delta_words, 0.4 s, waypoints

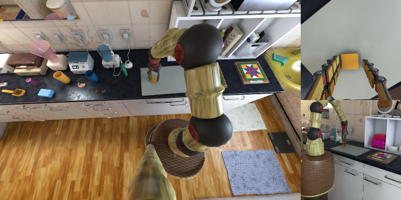R 35 760 503, 1 100 0, 88 -1 -47, 57. Camera 812, 0 93 36, 100 0 0

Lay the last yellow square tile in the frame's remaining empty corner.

R left 4 down 1 away 1 tipleft 1
